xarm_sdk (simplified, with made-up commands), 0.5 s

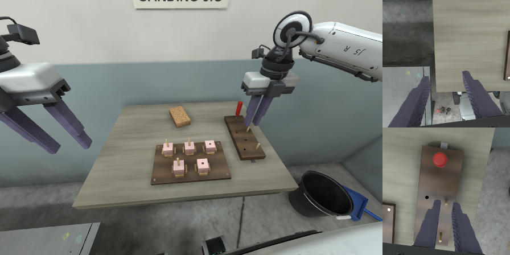R 437 -297 71, 0 0 -100, -13 -99 0, 21. L 389 218 138, 0 0 -100, 0 -100 0, 57. Base. Head -12 44. Camera 150 -17 369, 70 -15 -69, -21 -98 0
right.set_servo_cartesian([437.2, -296.8, 71.0, -180.0, 0.0, -7.5])
right.set_gripper_position(137)
left.set_servo_cartesian([388.8, 218.2, 137.8, 179.9, 0.0, -0.1])
left.set_gripper_position(380)
base.move(0.0, 0.0, 0.0)
head.move(-12.1, 44.0)

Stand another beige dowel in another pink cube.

right.set_servo_cartesian([438.4, -296.5, 58.8, -180.2, -0.1, -7.6])
left.set_servo_cartesian([388.9, 218.1, 137.9, 179.9, 0.1, -0.2])
base.move(-0.1, 0.0, 0.0)
